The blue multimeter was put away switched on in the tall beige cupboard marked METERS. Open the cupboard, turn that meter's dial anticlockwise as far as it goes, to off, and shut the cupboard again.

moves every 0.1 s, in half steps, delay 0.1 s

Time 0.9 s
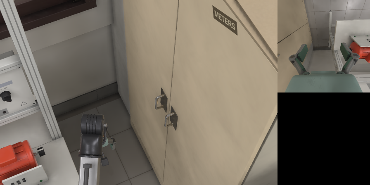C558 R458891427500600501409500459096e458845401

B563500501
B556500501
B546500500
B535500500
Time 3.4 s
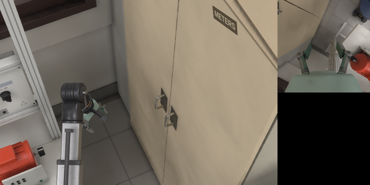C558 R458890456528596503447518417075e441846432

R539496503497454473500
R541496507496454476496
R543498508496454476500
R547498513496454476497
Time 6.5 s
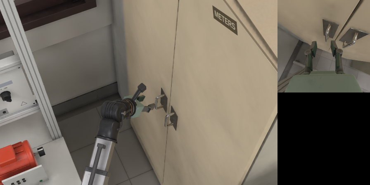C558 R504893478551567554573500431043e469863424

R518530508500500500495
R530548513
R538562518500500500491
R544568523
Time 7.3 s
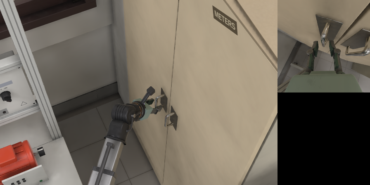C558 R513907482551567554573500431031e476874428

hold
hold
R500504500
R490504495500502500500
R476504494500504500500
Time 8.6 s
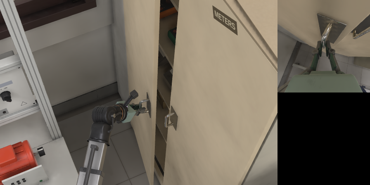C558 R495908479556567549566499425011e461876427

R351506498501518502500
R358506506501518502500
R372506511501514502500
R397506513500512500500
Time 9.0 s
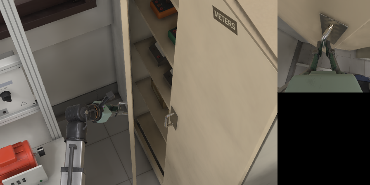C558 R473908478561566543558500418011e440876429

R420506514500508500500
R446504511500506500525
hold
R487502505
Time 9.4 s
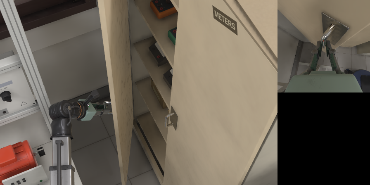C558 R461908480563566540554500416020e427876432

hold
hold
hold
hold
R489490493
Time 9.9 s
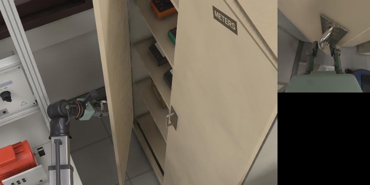C558 R460908480563566540553500415036e426876433

R480478486499500503503
R467458467499496503500
R467440448499490503500
R486428424499478503500
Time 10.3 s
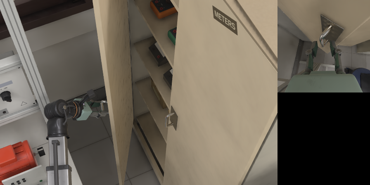C558 R457905477562567540554500416039e424874431

R513422406497466503500
R538422393497456503500
R552424388497452503500
R562420393499450503503
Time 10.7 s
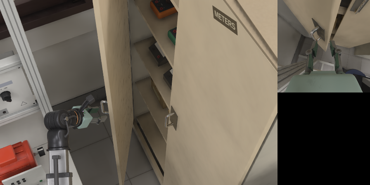C558 R458893464553569549568500426039e428864415

R568414406500452500504
R580402433505456496500
R587396465508464493505
R592392503514474491500
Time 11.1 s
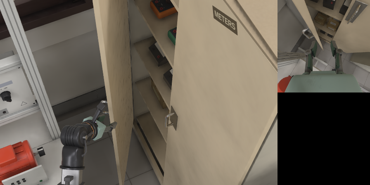C558 R469880450539569561584500445045e443855395

R592394537517484488500
R589398564521494486500
R586404582522500486503
R584408593522504486500
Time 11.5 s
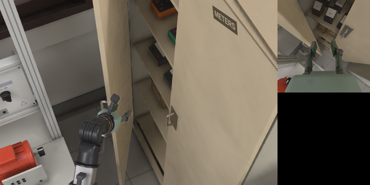C558 R483864455537561570588500453047e456844394

R582412598522506486500
R580412601524508485500
R580412601525508487503
R580412601525508487500
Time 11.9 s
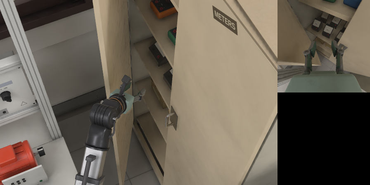C558 R495850470543550575587499451050e464837405

R579412602523508488500
R578414600522508486500
R575416597522506486503
R565428581519506489500
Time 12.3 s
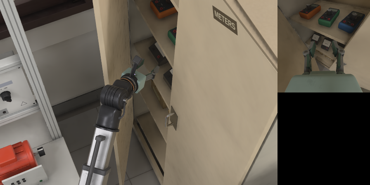C558 R507837485549537579585500447053e472830419

R551444565516504490500
R537460544513504493500
R523474530
R515484518
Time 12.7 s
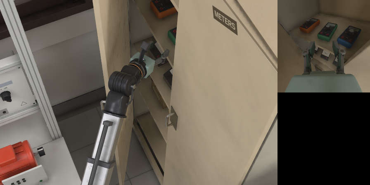C558 R515828495553529580584500445054e478825429

R508490510
R504494505502500499500
hold
hold
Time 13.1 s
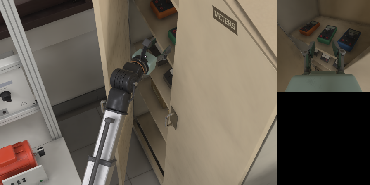C558 R516827497553527580583501445054e479824431

hold
R511502502500506500500
R525502506498512501500
R546504511497522503500
R563506516496530506500
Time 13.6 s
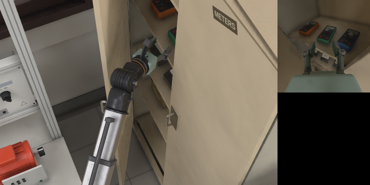C558 R517827497555527579582501443054e479824432

R578508517494538508500
R587508518493544509497
R589510517493548509500
R586508516493550509500
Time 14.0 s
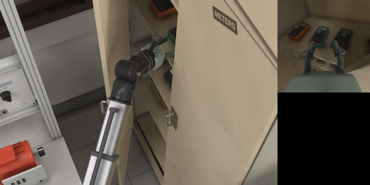C558 R528828500566531568571502430054e483823441

R579508514495552510500
R574506512495552510500
R569506509497552510500
R564506507497552510500
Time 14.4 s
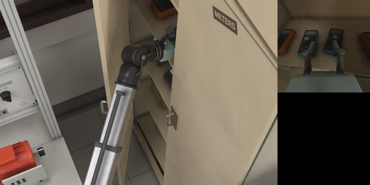C558 R540829502580537548550502414051e488820454

R559506505497552510500
R552504503497552510500
R547506502497552510500
R542506500497552510500
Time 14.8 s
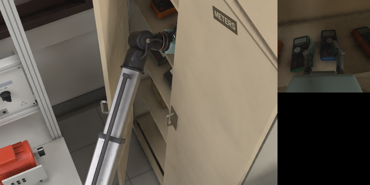C558 R550830503587542524526503403051e493818468

R535506498499552509500
R530504496499552509500
R526502495501550508500
R523502492501552508497
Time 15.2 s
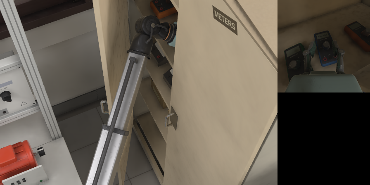C558 R556831503589546500499503400051e498815482

R521504493501552508500
R520504491499552509500
R518504491499550509500
R518504491501548508500
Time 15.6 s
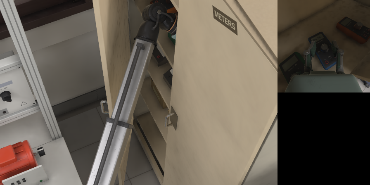C558 R559831502583550477472502404048e504813494

R514502493500542506500
R513502495500534506500
R509500497499524504500
R505500496501516502500
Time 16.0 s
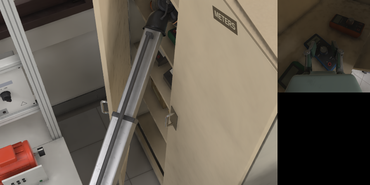C558 R562832501574553459451501413048e512812503

hold
R501502497500506500500
hold
hold
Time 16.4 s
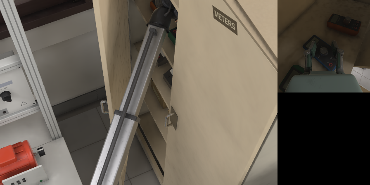C558 R562832500570554454445501417048e514811505

hold
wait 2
R499514503
R499530503500498500497
R499544503
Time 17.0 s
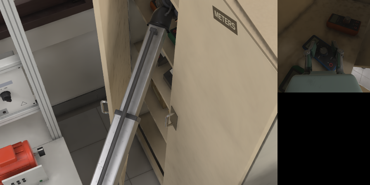C558 R563832500570554453444500417048e515812506

R498546501
R498536501
hold
R500508500
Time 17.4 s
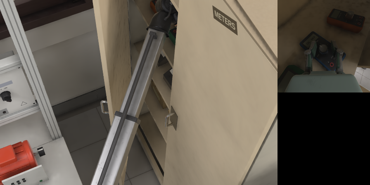C558 R562839500570554454445500417045e514818505

R500502500501500502460
R500500500501500502460
R500500500500500500466
hold
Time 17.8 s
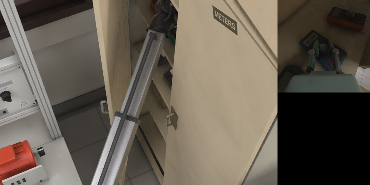C558 R562840500570554454445500417027e514818505

R500500500500498500500
R500500500500492500500
R500500500500484500500
R500500500500472500500
R501500502500460500500
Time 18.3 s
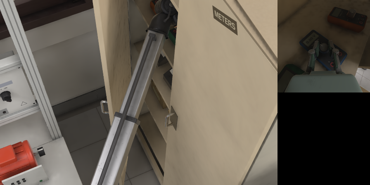C558 R562840500571554456447500415027e513818504

R501500502500454500500
R501500502500450500500
R501500502500448500500
R500500500500448500500
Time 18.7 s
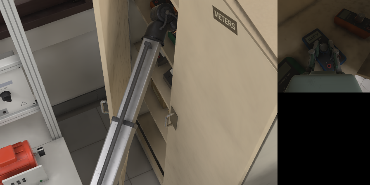C558 R562840501579554472467500406027e509819495

R500500500500448500500
R500500500499448498500
R499500503499448498500
R499500503499448498500
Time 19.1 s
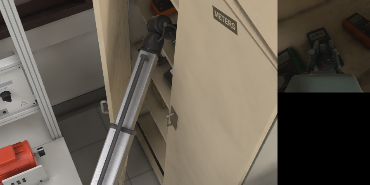C558 R562840501584554495494500400027e507819483

R501500502500456500500
R500500500500464500513
hold
hold
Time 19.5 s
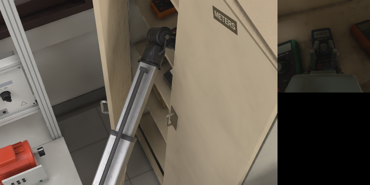C558 R562840501583554515518500402029e507820472

R498500501500494500500
R500500500500498500500
R500500500500506500500
R500500500500516500500
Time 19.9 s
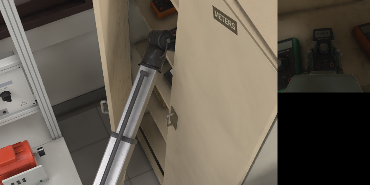C558 R562840501582554520523500403040e507820469

R500500500500530500500
R499500498500540500500
R499500498500548500500
R499500498500550500500
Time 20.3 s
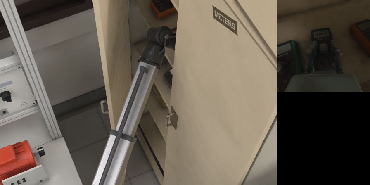C558 R562840501583554510512500401040e506820474

R499500498500552500500
R499500498500552500500
R499500498500554500500
R500498500500554500500
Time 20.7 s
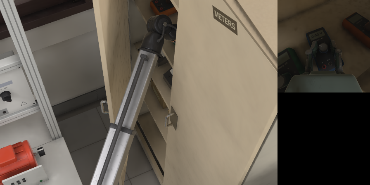C558 R562840501583554488486501401040e507819486

R500500500498554501500
R498500501498552501500
R497500499500544500500
R499500498500536500500
